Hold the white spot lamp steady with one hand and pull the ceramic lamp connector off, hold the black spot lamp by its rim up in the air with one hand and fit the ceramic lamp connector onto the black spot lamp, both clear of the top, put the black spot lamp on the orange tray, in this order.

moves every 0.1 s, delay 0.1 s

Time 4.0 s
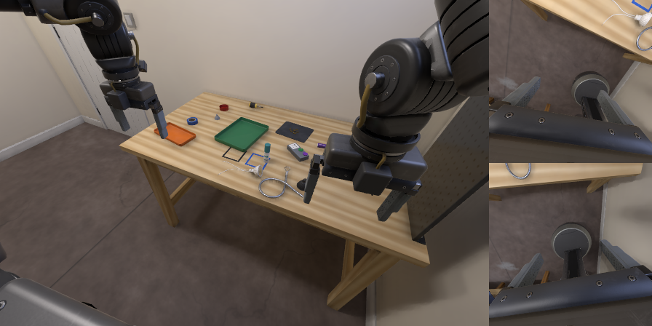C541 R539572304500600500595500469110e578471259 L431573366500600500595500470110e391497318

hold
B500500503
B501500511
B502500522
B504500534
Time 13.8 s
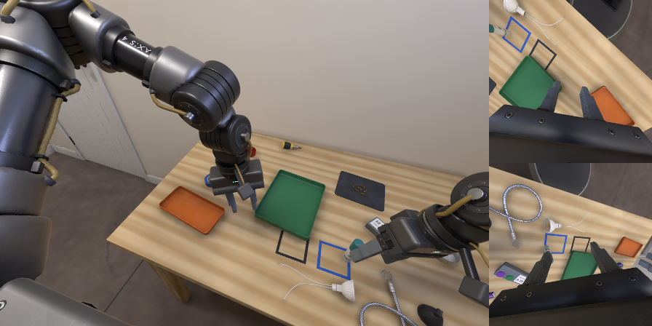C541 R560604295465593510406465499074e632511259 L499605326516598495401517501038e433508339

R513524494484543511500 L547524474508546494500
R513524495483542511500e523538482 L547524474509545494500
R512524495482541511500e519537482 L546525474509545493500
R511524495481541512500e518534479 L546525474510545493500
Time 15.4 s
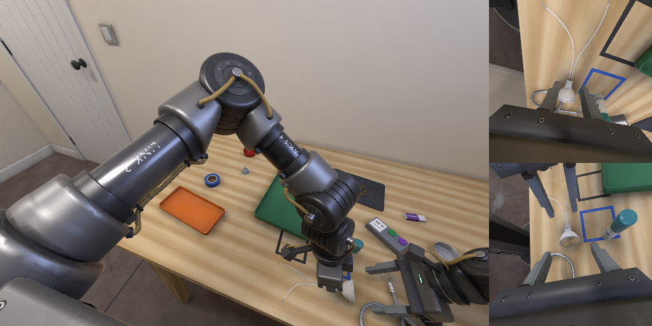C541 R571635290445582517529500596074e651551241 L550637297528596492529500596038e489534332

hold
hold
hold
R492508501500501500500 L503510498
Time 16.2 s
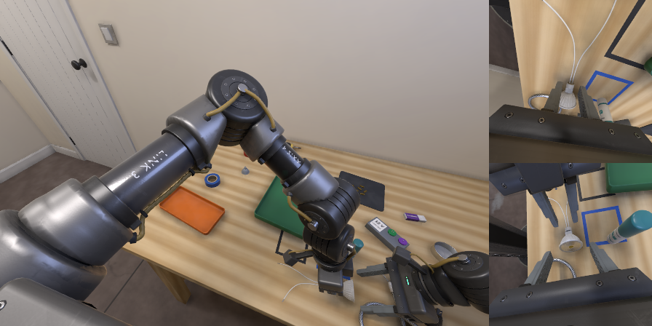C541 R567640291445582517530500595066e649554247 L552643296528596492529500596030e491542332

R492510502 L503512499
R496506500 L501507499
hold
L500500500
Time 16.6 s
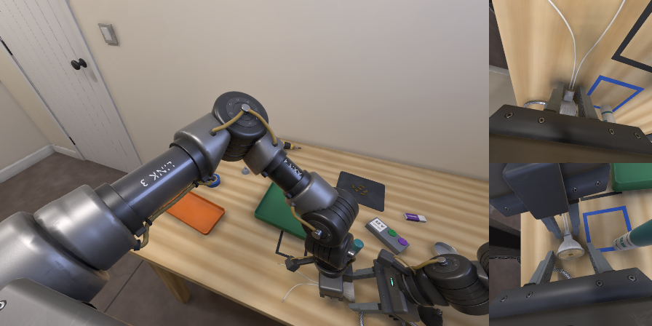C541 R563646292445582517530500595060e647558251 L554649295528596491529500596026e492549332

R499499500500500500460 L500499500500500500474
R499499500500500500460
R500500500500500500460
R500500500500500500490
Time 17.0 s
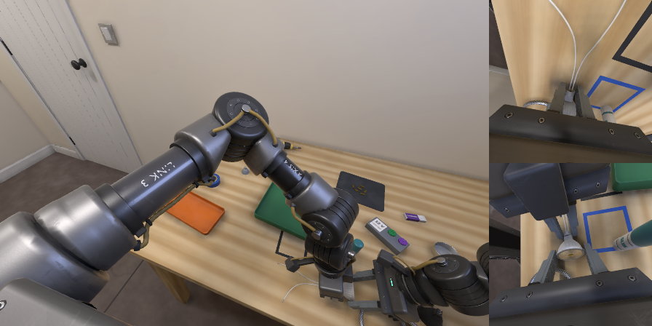C541 R563646292445582517530500595049e647558251 L554649295528596492529500596016e492549332

R500500500500500500490
R500500500500500500490
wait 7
R499499500502500507500 L499497501502501507500e509497493
R499499501504500513500 L497494501504501513500e517497487
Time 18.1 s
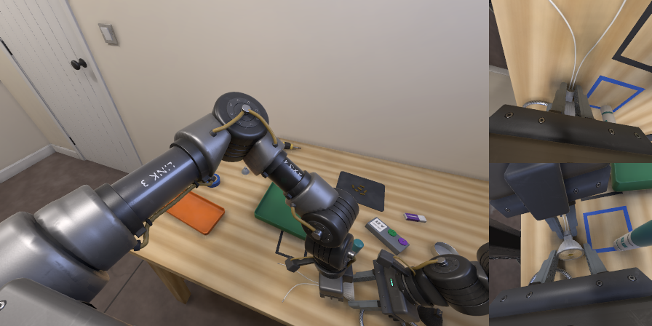C541 R563646292445582517530500596049e647558251 L554649295528596492529500596016e492549332

R501499500504500511500 L497495501503500511500
L496498500
R500500500500501500500 L492501502
L489502504
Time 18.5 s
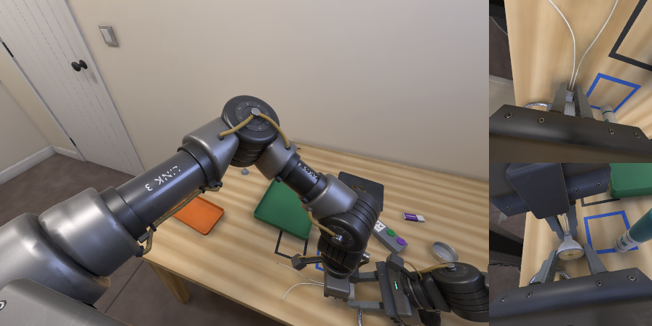C541 R562646293435573520529500596049e649562245 L552648296517598495530500595016e496549329

L488502504
R504500499 L488503504501500502500
L491501503
L492500503
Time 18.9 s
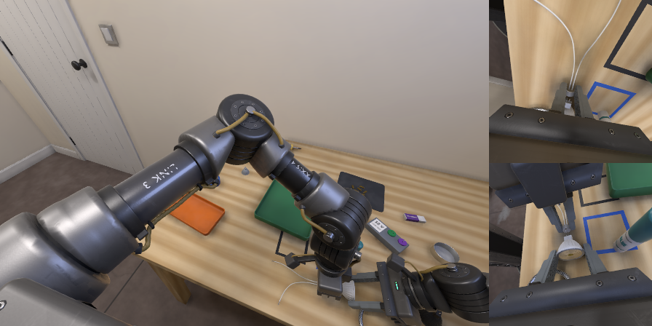C541 R563646293436574520530500595049e649562245 L549649297516599495530500595016e494549331

L491496503
L492494502
L495494501
hold
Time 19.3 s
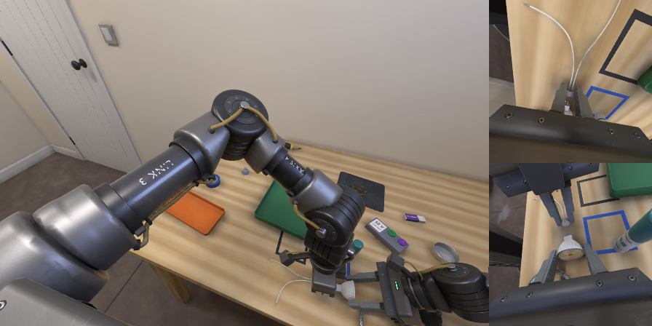C541 R563646292436574520530500595049e650562244 L546647298516599495530500595016e492548332

hold
hold
R500501500498500493500 L495488502499499500500
R501502499496500486500 L490476504496497502500
R501502499494500481500 L488468506489491505500
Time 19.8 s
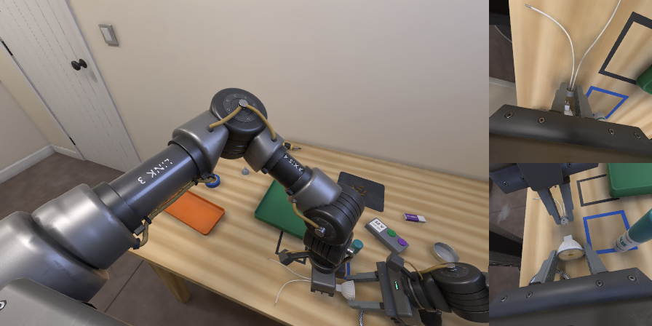C541 R563646293438576520530500595049e649561246 L545645298516599495529500596016e491547333

R501502500494500482525 L489467506482486508500
R501501501497500488500 L493470506479482510500
L495472505478482511500
L497475504477482512500
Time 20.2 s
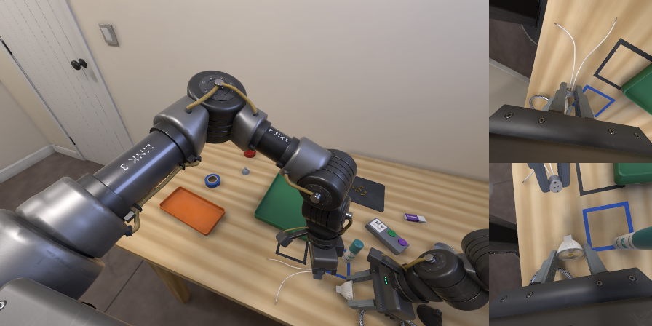C541 R564647292457589514530500595058e644555259 L541632300508596474508526596016e481542338

R501498499 L498476503477482511500
R506489498e502487494 L499477504477481511500
R513477497499499500500e507480484 L499479504478482511500
R523466493499498501500e514474467 L500479503477482511500
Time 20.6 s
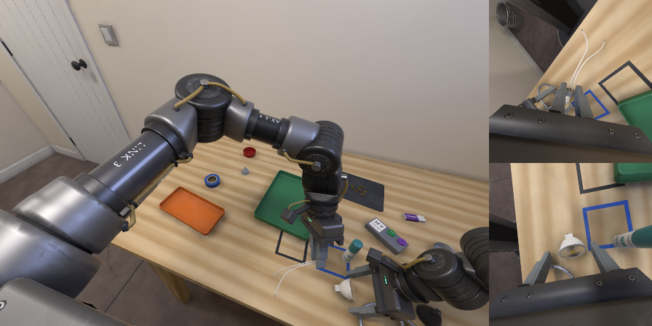C541 R564645292457589514530500595074e644553259 L540623302504587450483550585016e476544341

R531461490500496502500e516477454 L501480502477481511500
R539462488500490504500e519484444 L502481502477481511500
R542468487499484507500e516495446 L502482502478482511500
R546477487499479510500 L502482502478482511500
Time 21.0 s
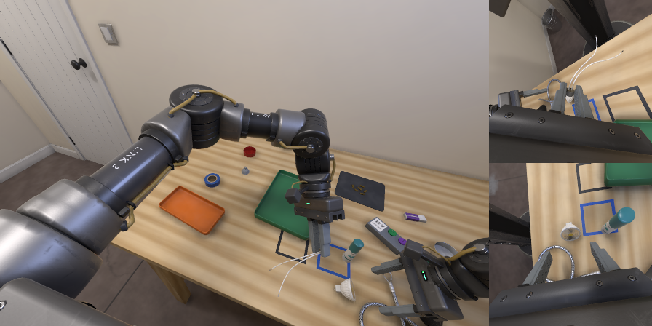C541 R576630289454588511524500597074e650544242 L541614303508568427455568558016e472550344

R548486486499475511500 L503483502478482511500
R547496487499473512500 L503484502477482511500
R541504488499473512500e497503514 L504484502477482510500
R534512490499475512500e494507527 L504484502477481510500
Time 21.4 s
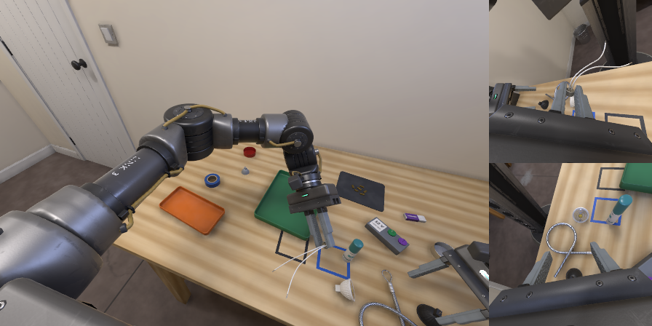C541 R594624283441580494493502600074e652544231 L542608304519546413434571524016e466561346

R526518492499479510500 L505484501477481510500
R517521495499485506500 L505484500478481511500
R509520497499491503500e495511522 L506485499478482510500
R504514498e497511511 L507486499478481510500
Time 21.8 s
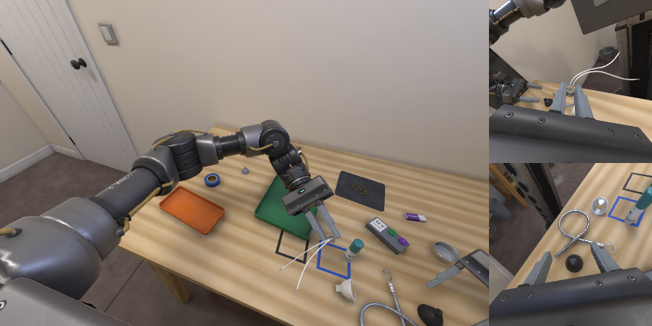C541 R605630279435572476465500594074e651546240 L544601304537523410423562484016e456579345

R501509498500498501500 L508487498477481510500
L509488496477481511500
L510489496477482511500
R500500500 L511490495479483509500
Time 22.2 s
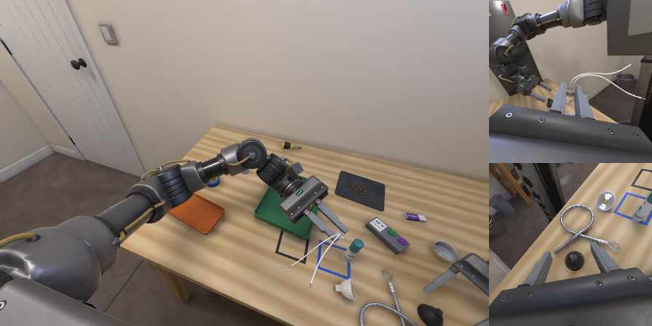C541 R606634279435570473461500592074e650549244 L547596303557504418424540449016e446600338

L511492494483486507500e490534476
L510495493487489506500
L507497494491492504500
L504499496494496502500
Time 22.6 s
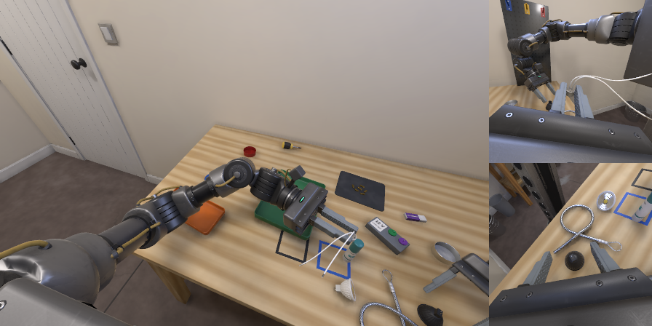C541 R606634279435571473461500592074e650549244 L552593301574493433434515426016e442616328

hold
hold
hold
hold
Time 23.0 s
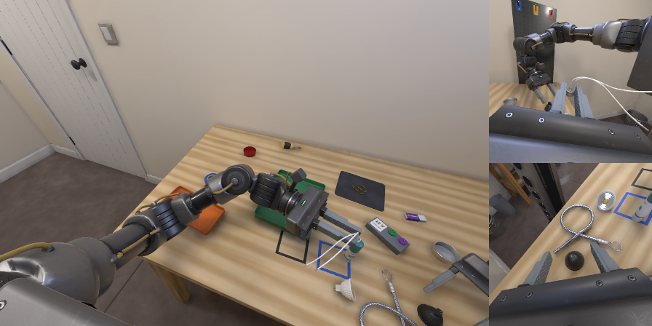C541 R606634279435571473461500592074e650549244 L552593300575491435436511424016e442617327

hold
hold
hold
hold
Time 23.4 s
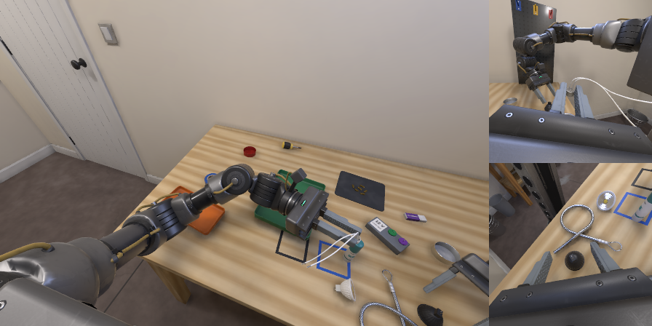C541 R606634279435571473461500592074e650549244 L552593300575491435436511424016e442617327

hold
hold
hold
hold
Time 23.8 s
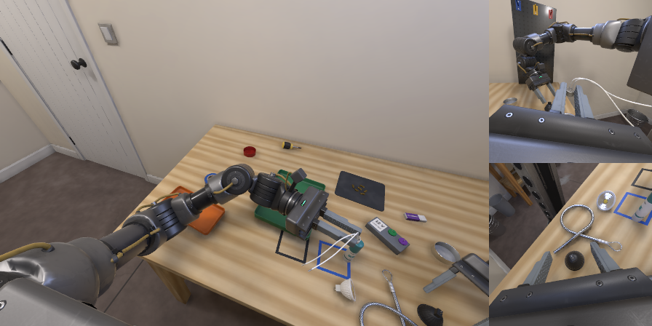C541 R606634279435571473461500592074e650549244 L552593300575491435436511424016e442617327

hold
R500502500
R500512500
R500523499500500499494
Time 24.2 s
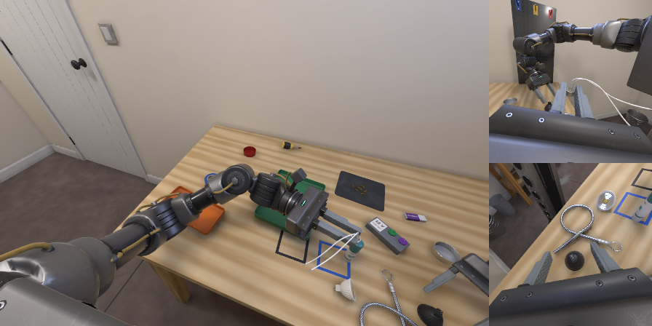C541 R606634279435571473461500592074e650549244 L552593300575491435436511424016e442617327

R501528499
R501526500500500500488
R500520500
R499514500500501500496
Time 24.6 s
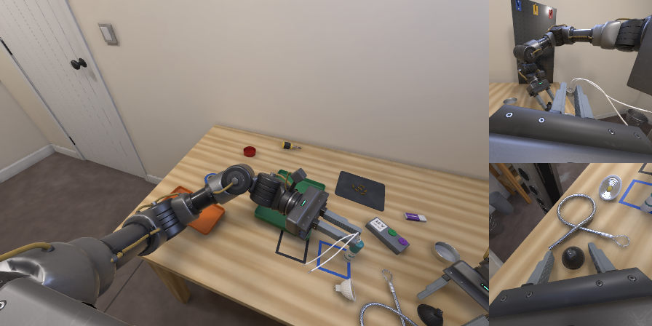C541 R607644279435571472461500592062e649555247 L552593300575491435436511424016e442617327

R500508500
R500504500
hold
hold
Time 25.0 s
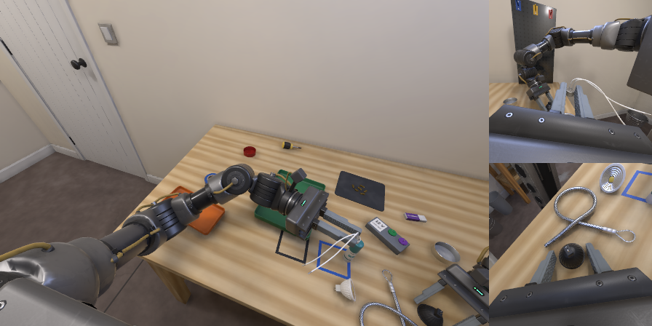C541 R607648279435571473462500592058e649557248 L552593300575491435436511424016e442617327

R500500500500500500460
R500500500500500500460
R500500500500500500490
R500500500500500500490
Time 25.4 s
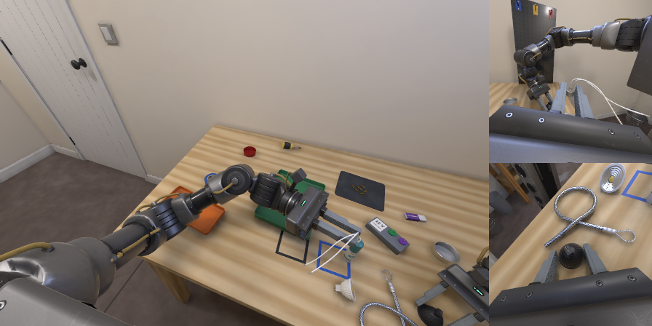C541 R607648279435571473461500592049e649557248 L552593300575491435436511424016e442617327

R500500500500500500490
hold
hold
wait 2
R496490501
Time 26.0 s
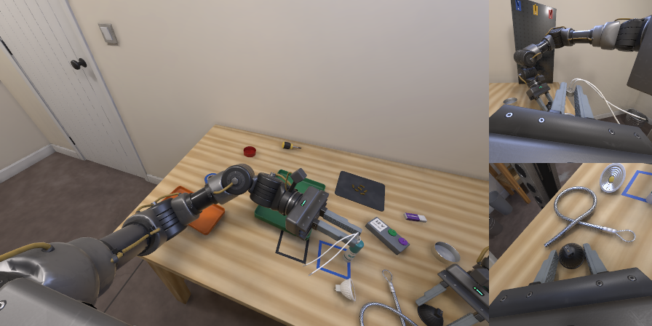C541 R607648279435571473461500592049e649557248 L552593300575491435436511424016e442617327

R491479503500500499500
R479468509501500499500
R468465513501499498500
R459466517501499498500
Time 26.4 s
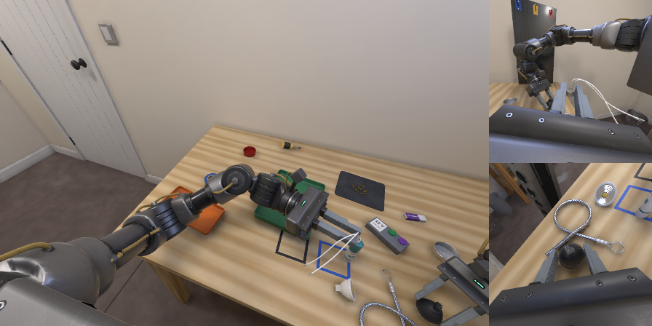C541 R601639281436572473462500592049e649554246 L552593300575491435436511424016e442617327

R455470519501500498500e496488513
R453473519502500498500e492489517
R452474520502500498500e490490522
R452476519502500498500e487493525
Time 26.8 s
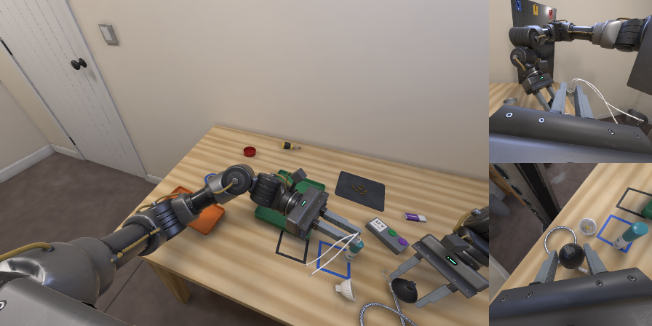C541 R582626290439575474461500592049e647548253 L552593300575491435436511424016e442617327

R451476520502500498500e487491528
R452476519501500498500e483490531
R453475519501500498500e481488532
R459476515501500498500
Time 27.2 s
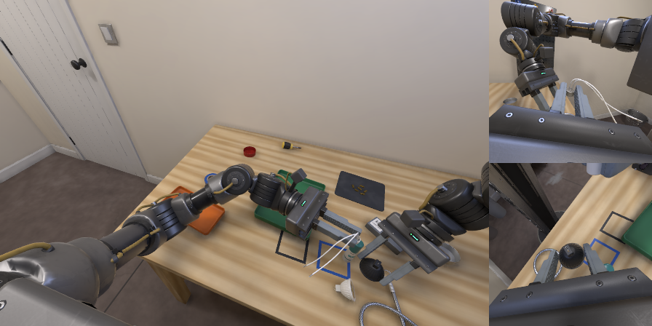C541 R563617297442577475461499592049e640545265 L552593300575491435436511424016e442617326

R466477512502500498500 L500500500
R477479508
R485482505
R492488502
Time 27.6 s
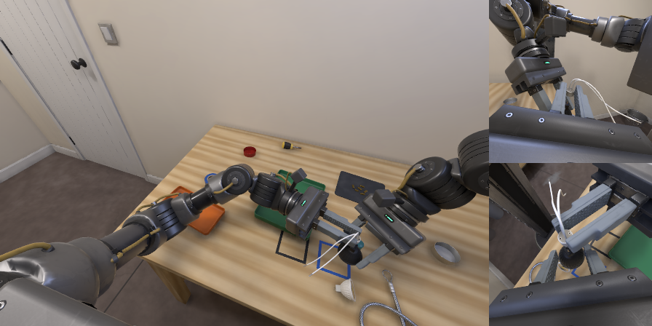C541 R553609301443579477460499592049e636541271 L552593300575491435436511424016e442617327

R496492500
R499496500
hold
hold
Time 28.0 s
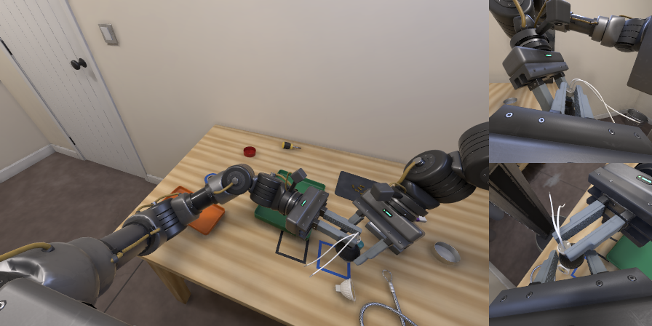C541 R551607301443579477461499592049e635539272 L552593300575491435436511424016e442617327

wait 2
L499500500500499500500
L498501500499498499500
L498502500499498499500
L499502500
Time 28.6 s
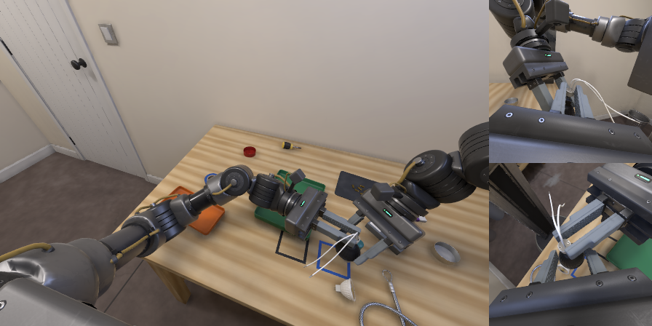C541 R551607301443579477461499592049e635539272 L552593300576490436437511423016e442618326

L500503500
L500504500
L501506500
L501508501501500501500
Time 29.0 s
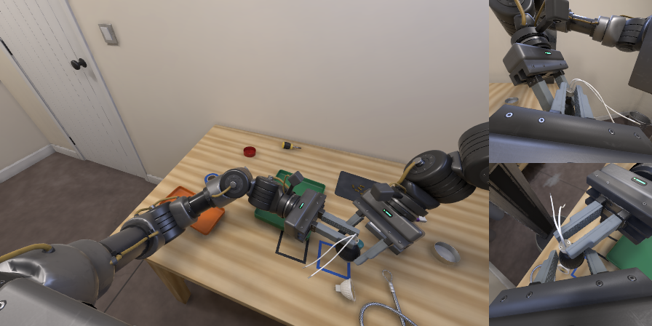C541 R551607301443579477461499592049e635539272 L552594300576489436437511423016e441619325

hold
L500505500
hold
hold
L500507500
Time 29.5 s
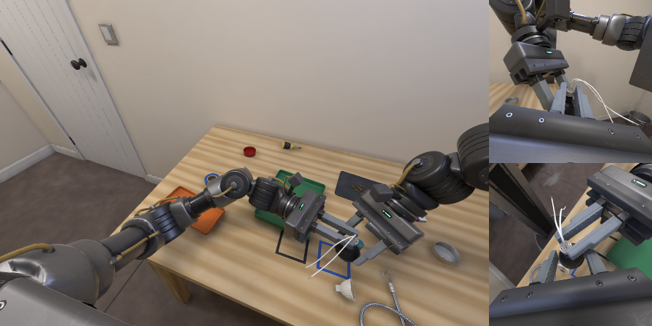C541 R551607301443579477461499592049e635539272 L552595301576489436437512423016e441619325

L501510501
L501513501
L501514500501499502500
L501512500
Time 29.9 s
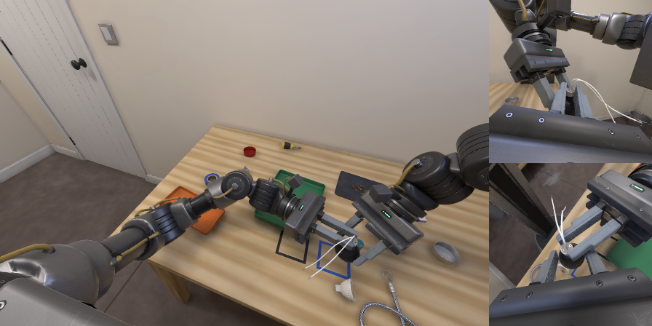C541 R551608301444579477461499592049e635540272 L552597301576489436437512423016e441620325

hold
L500504500
L499498500500500503500
L499495500
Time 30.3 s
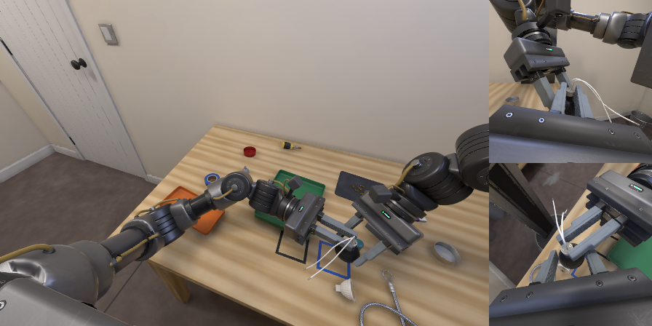C541 R551608301444579477461499592049e635540272 L552597301576489437438512423016e441620324

L499494499499500501500
L499496499
hold
hold
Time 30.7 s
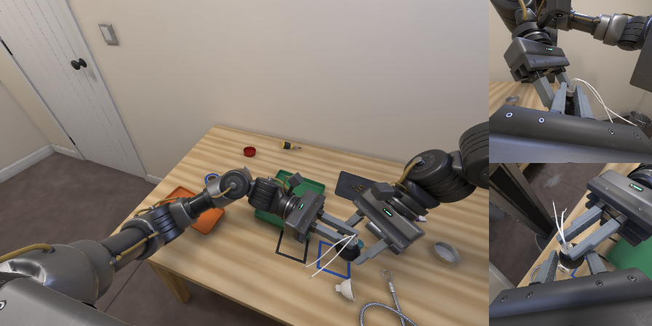C541 R551606301443579477460498592049e635539272 L552595301577490437438511422016e441620325

hold
hold
L500499499500501500526
L500500499
L500502500
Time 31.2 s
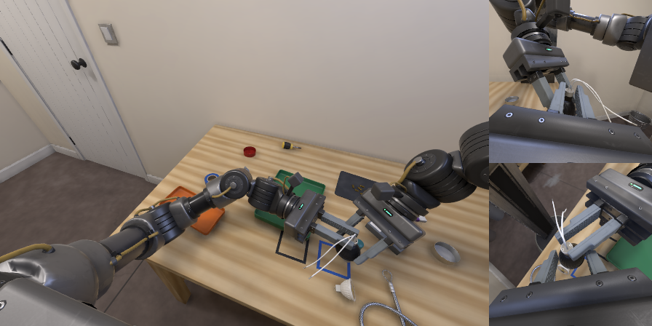C541 R552606302443579477461498592049e635539272 L552595300576490436437511423026e441619325

hold
L500501504
L491498511
R496500498501499500500 L480494519
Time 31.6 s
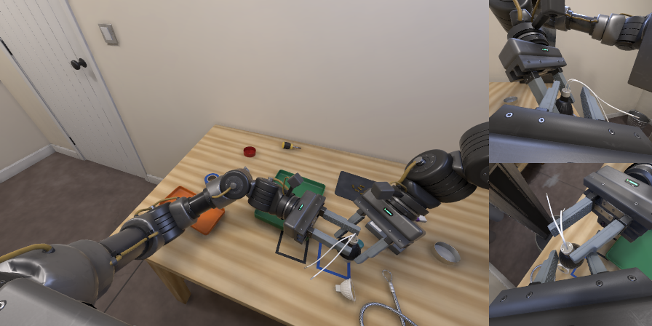C541 R552607302443579477462499592049e635539272 L551595300576490436437511423041e441619325

R489500503501504501500 L469483525
R480501510500510501500 L463470526
R466504518499514502500 L463459525
R454506524500516503500e481514524 L467455521
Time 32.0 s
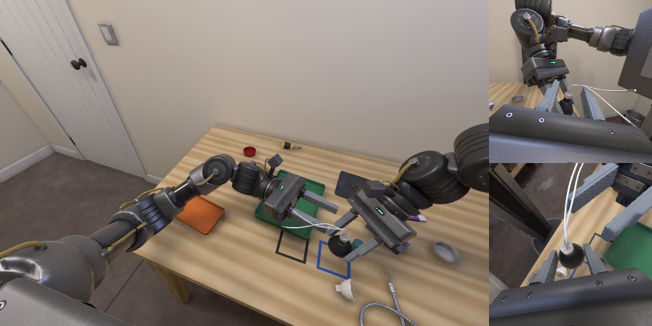C541 R546607304441578482469498595049e634541273 L539587310577490436437511423042e432615329

R447507528500517503500e477514529 L470451519
R446507529501516503500e470514531 L471449517
R446508528500515502500e468515533 L472448515
R447509529501515502500e465515532 L474448514
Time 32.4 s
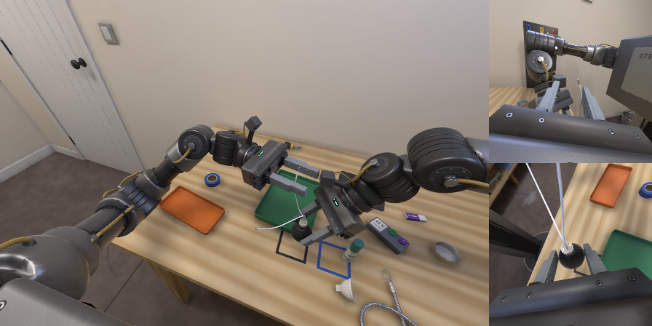C541 R526610315435576495490498599049e626546284 L527568317577490436437511423042e425607335

R447511528501515502500e461515530 L478454512
R447511529501514503500 L482460510
R448511528500514503500 L487469507
R449512528500513502500 L491477505
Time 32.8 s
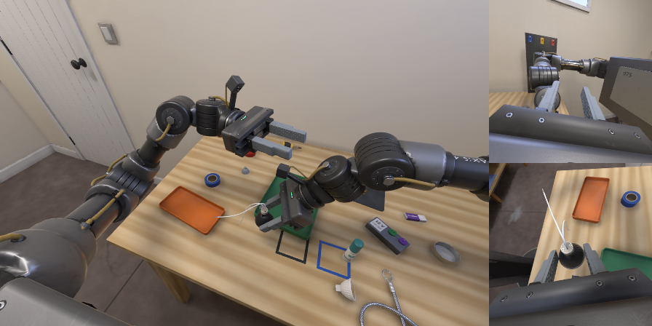C541 R506614327433574508509498600049e611552296 L519550322576490436437511423042e421597340

R449514528500513502500 L495487502
R449516528501513502500e452516519
R449518528501514502500e449515517
R450520527501514502500
